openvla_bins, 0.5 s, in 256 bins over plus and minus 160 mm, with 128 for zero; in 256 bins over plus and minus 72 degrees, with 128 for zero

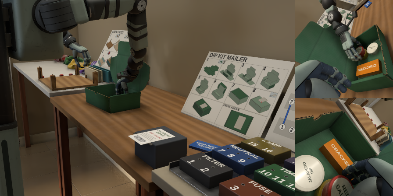R -117 -6 1444, 0 97 25, -57 -21 80, 71, tips 13 -3 104, 18 80 105, 3 81 105, -10 81 102. L -332 -170 1540, 12 97 21, -94 5 33, 20, tips 13 -23 104, 17 -55 105, 3 -56 106, -11 -56 102. Base. Camera 1198, 0 -97 -25

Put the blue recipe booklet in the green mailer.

134 85 108 128 131 129 224 128 128 128 128 128 128 128 128 128 128 128 128 128 128 128 128 128 128 62 128 128 128 128 128 128 128 128 128 128 128 128 128 128 128
